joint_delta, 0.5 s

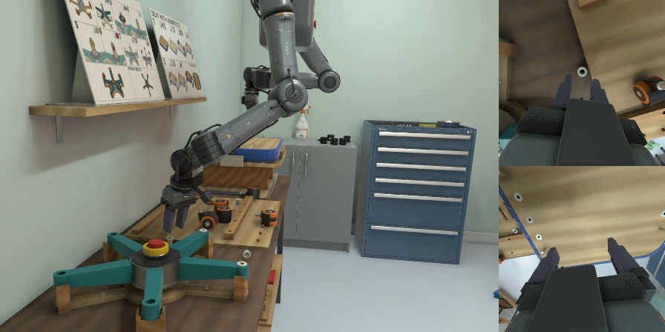R joints -43 16 -2 141 58 -102 -45, 170 -330 312, 0 0 -100, 0 -100 0, 94. L joints -17 12 31 75 -47 -46 -15, 281 439 66, 23 -13 -97, -48 -88 0, 38. Torso joints 661. Base. Camera -98 1544 474, 14 -97 -19, -99 -15 3

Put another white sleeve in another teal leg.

R500499500500500500499500 L522507475465524509479500 B500500500
